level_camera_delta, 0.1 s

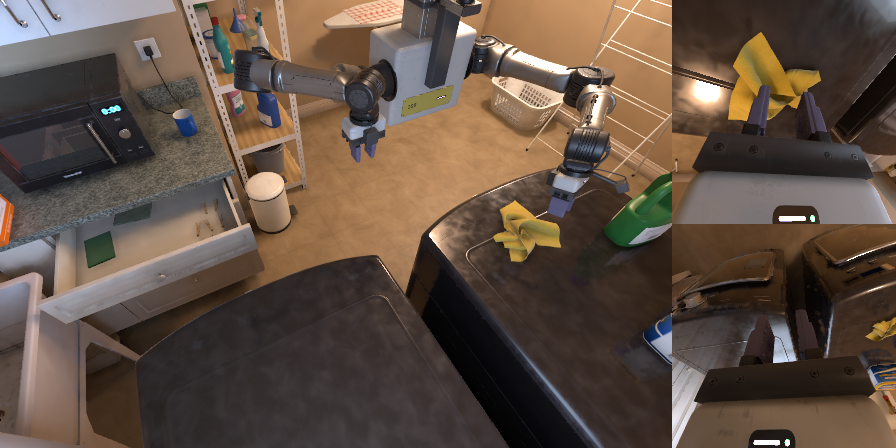R 53 572 692, 0 100 0, 91 0 42, 30. L 573 685 586, 0 96 -29, -74 -20 -64, 34. Base. Camera 1088, -2 78 62, 100 3 0

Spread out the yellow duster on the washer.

R500500500500500500500 L523524496495548484494 B500500500
